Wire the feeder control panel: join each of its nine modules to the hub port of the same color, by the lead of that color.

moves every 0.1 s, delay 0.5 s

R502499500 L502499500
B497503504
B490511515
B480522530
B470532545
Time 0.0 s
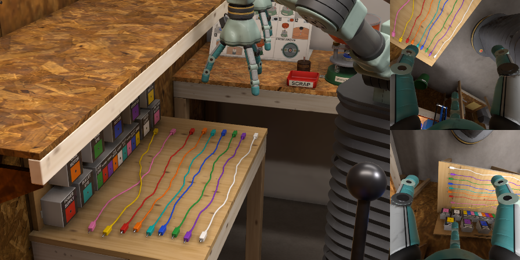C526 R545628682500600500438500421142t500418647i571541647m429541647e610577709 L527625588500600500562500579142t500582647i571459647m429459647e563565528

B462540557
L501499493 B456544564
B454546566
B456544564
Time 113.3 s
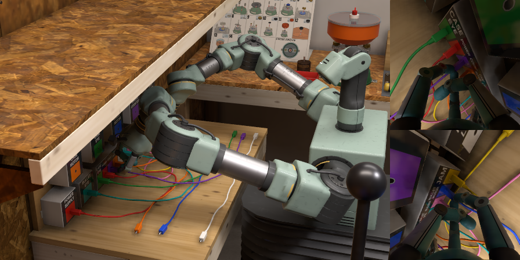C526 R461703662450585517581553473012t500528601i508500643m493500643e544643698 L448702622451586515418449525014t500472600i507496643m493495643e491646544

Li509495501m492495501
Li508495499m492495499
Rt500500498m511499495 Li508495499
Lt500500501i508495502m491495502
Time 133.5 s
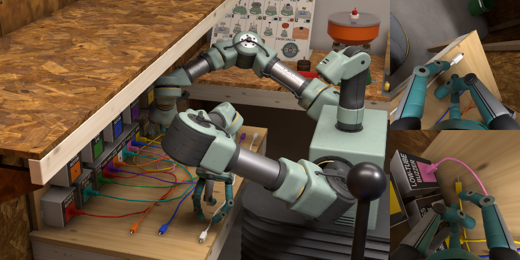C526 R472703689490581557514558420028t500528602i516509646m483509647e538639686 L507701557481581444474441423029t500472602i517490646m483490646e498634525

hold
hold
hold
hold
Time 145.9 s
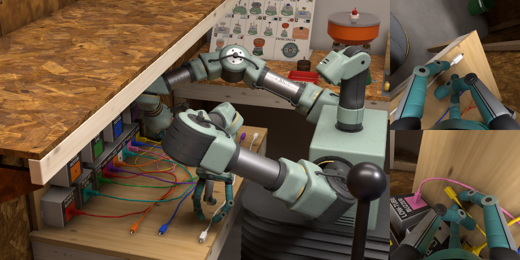C526 R477707687523581554469559425027t500528601i516508645m483509645e530645676 L507701557481581444474441423029t500472602i517490646m483490646e498634525

hold
hold
R502500501500502500500
R502499502500504500500
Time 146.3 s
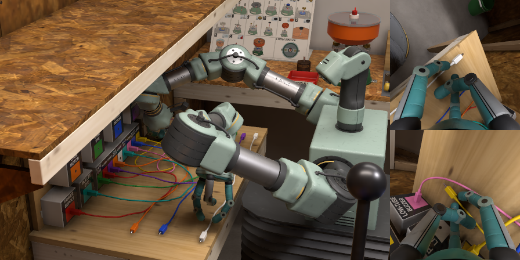C526 R477707687522581554469559425024t500528602i514508647m486508647e530645676 L507701557481581444474441423029t500472602i517490646m483490646e498634525

R502499503500505500500
R503501504500505500500i500497501m497497500
R503503503500504500500i500494502m496495501
R502504503i499491501m497493500
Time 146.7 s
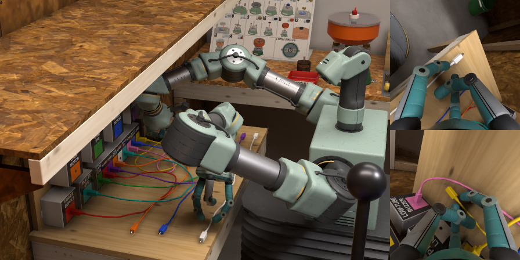C526 R477707687523581554469559425028t500528602i517511645m485510645e530645676 L507701557481581444474441423029t500472602i517490646m483490646e498634525

Ri499494501m500498500
Ri500500501m502502500
Ri500507500m504508500
Ri501513499m505511501
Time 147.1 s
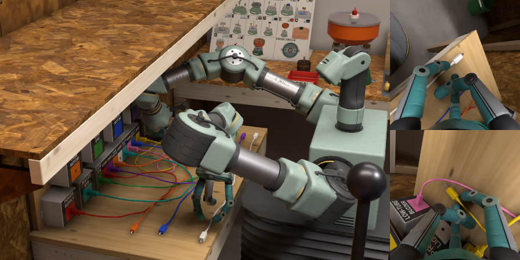C526 R478707688525581553465559427029t500528602i517508646m482509646e530645675 L507701557481581444474441423029t500472602i517490646m483490646e498634525

R502500500i501517498m505514501
Ri502517498m502514502
Ri486495495m514495495
Ri487490496
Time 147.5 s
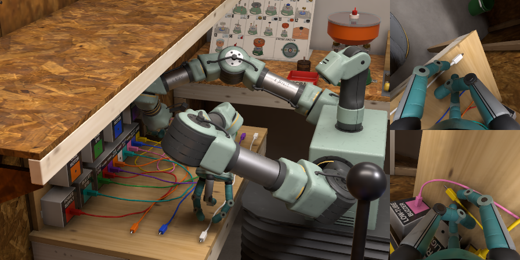C526 R478708688526581553464559428026t500528602i516504646m483506645e530646675 L507701557481581444474441423029t500472602i517490646m483490646e498634525

Ri490490497m509494496
Ri492499497m509499496
Rm510501496
Ri492501497m511500496
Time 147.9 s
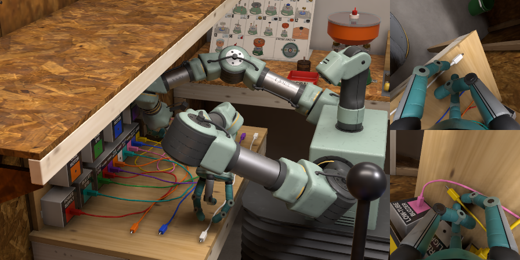C526 R478707688526581553464559428025t500528602i513514642m490511644e530646675 L507701557481581444474441423029t500472602i517490646m483490646e498634525

Ri492499497m512499495
hold
hold
hold
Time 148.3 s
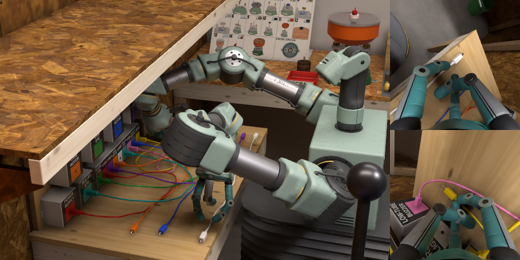C526 R478708688526581553464559428017t500528602i508508642m493506643e530646675 L507701557481581444474441423029t500472602i517490646m483490646e498634525

hold
hold
hold
R502500500
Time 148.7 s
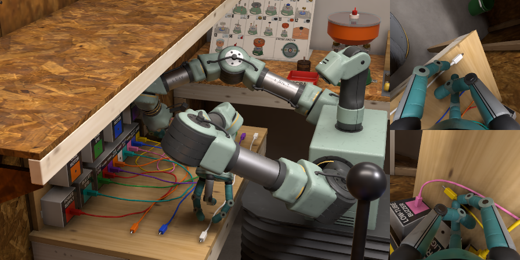C526 R478708688526581553464559428017t500528602i509508643m494506644e530646675 L507701557481581444474441423029t500472602i517490646m483490646e498634525

hold
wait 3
Rt500500498i507504499m494504499
Ri508505499m492505499
Ri508505498m492505499
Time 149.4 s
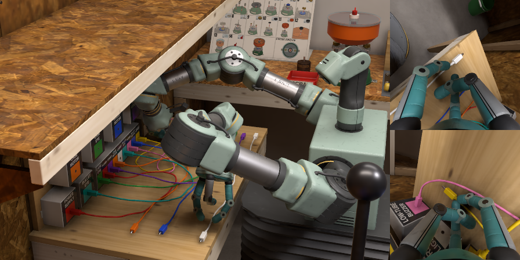C526 R478708688526581553464559428016t500528602i508508643m494506644e530646675 L507701557481581444474441423029t500472602i517490646m483490646e498634525

Ri508505498m492505498
Rt500500501i508505498m491505499
Rt500500502i511507501m489507502
Ri510507504m489507505
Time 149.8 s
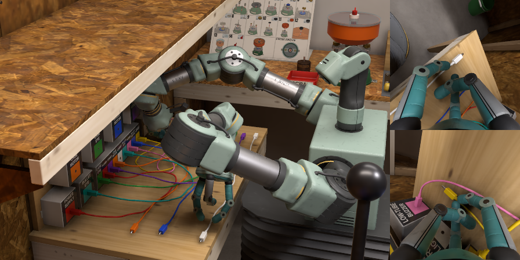C526 R478708688526581553464559428021t500528601i512510641m490508642e530646676 L507701557481581444474441423029t500472602i517490646m483490646e498634525

Ri503504504m497504504
Ri495499503m504501503
hold
hold
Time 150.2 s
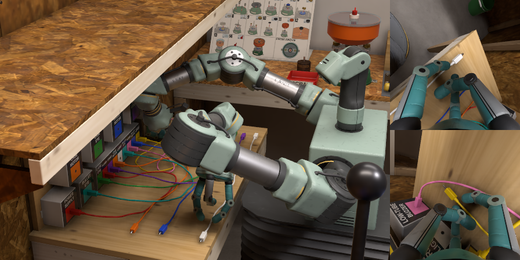C526 R478708688526581553464559428033t500528601i520514638m482511640e530646676 L507701557481581444474441423029t500472602i517490646m483490646e498634525

hold
hold
hold
R502498501
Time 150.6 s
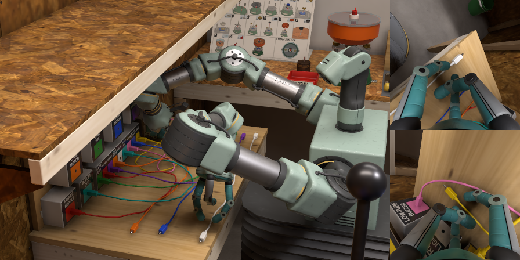C526 R478708688526581553464559428032t500528602i519513641m483511643e530646675 L507701557481581444474441423029t500472602i517490646m483490646e498634525

R502496501
R502494502500502500500i501501500m500502500
R503493503500504500500
R503495503500504500500i501499501m499500501
R503498503i500498503m499499502
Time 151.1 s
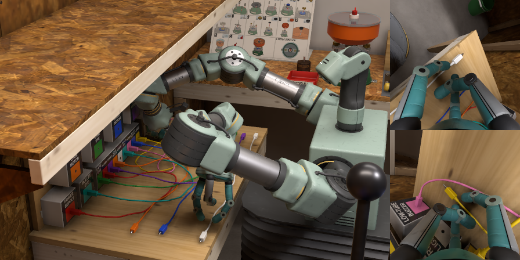C526 R478708688526581553464559428029t500528602i517513641m484510643e530646675 L507701557481581444474441423029t500472602i517490646m483490646e498634525

Ri498497503m499498502
Ri498497503m500498502
hold
hold
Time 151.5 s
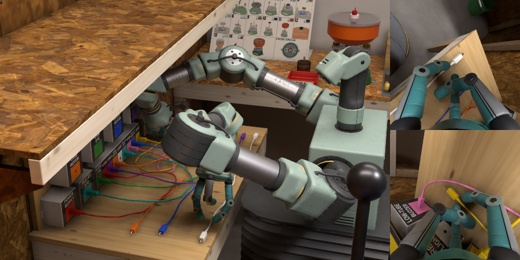C526 R478706689528581552462559429031t500528602i518513642m484512644e530645675 L507701557481581444474441423029t500472602i517490646m483490646e498634525

Ri500499501
R501500500
R501502500
R501503500
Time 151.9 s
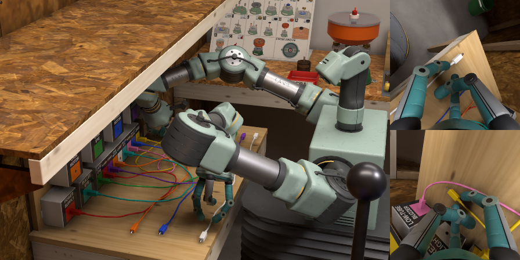C526 R479706689528581552461559429029t500528602i517510646m483510647e530645675 L507701557481581444474441423029t500472602i517490646m483490646e498634525

R501503500
hold
R501503501i499502500
Ri499503500m500502501
Ri498505501m500503502
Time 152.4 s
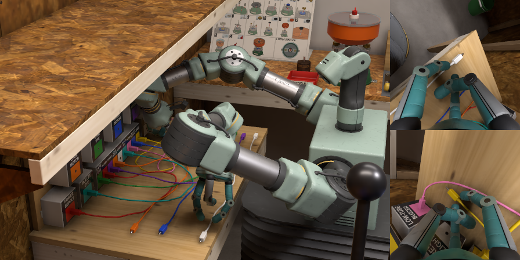C526 R479707689528581552461559429028t500528602i517509647m483510646e530646675 L507701557481581444474441423029t500472602i517490646m483490646e498634525

R502502501i499506501m499504502
Ri499508502m498506503
hold
Ri489494498m512494497
Ri484490490m517491490
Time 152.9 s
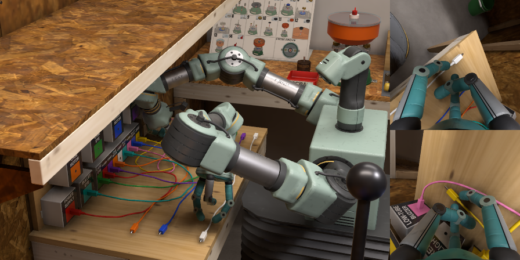C526 R478707689528581552461559429027t500528602i516508646m484508646e529646675 L507701557481581444474441423029t500472602i517490646m483490646e498634525

Ri487491491m514492491
Ri490495493m510495493
Ri491500496m509499495
Rm509500496
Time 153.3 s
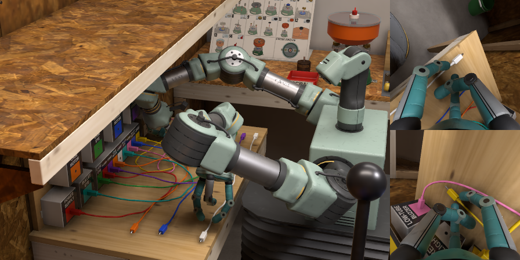C526 R478707689528581552461559429024t500528602i513508646m486508647e529646675 L507701557481581444474441423029t500472602i517490646m483490646e498634525

Rt500500499i492501497
hold
hold
hold
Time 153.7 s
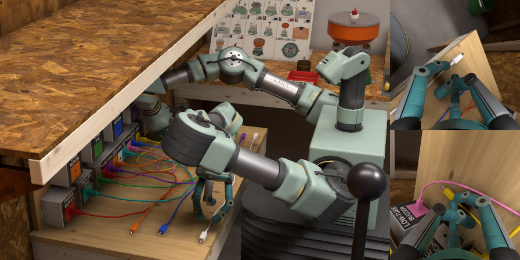C526 R479708689528581552461559429014t500528602i509501642m492501642e529646676 L507701557481581444474441423029t500472602i517490646m483490646e498634525

hold
R502495498500495500500
R503490496500490500500
R504482494500481500500
